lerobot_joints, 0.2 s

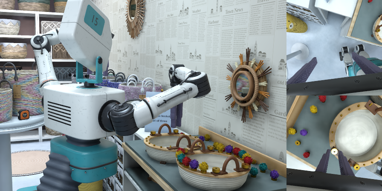R joints 113 22 -97 80 -70 95 -35, 500 -101 926, 0 0 -100, -100 -3 0, 30. L joints -3 143 36 87 -33 110 -152, 327 296 1156, 0 0 -100, 0 -100 0, 128. Torso joints 216. Base. Camera -646 -1027 1274, 70 70 -14, 71 -70 2
{"right_j1.pos": 112.7, "right_j2.pos": 22.4, "right_j3.pos": -97.4, "right_j4.pos": 80.0, "right_j5.pos": -69.6, "right_j6.pos": 95.0, "right_j7.pos": -34.7, "right_grip.pos": 24, "left_j1.pos": -3.0, "left_j2.pos": 143.1, "left_j3.pos": 36.4, "left_j4.pos": 87.4, "left_j5.pos": -33.2, "left_j6.pos": 110.4, "left_j7.pos": -151.5, "left_grip.pos": 100, "t1.pos": 216.2, "forward.pos": 0.0, "left.pos": 0.0, "turn_left.pos": 0.0}

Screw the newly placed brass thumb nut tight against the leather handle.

{"right_j1.pos": 111.2, "right_j2.pos": 22.7, "right_j3.pos": -96.5, "right_j4.pos": 80.5, "right_j5.pos": -70.9, "right_j6.pos": 95.0, "right_j7.pos": -45.1, "right_grip.pos": 24, "left_j1.pos": -3.0, "left_j2.pos": 143.1, "left_j3.pos": 36.4, "left_j4.pos": 87.4, "left_j5.pos": -33.2, "left_j6.pos": 110.4, "left_j7.pos": -151.5, "left_grip.pos": 100, "t1.pos": 216.1, "forward.pos": 0.0, "left.pos": 0.0, "turn_left.pos": 0.0}
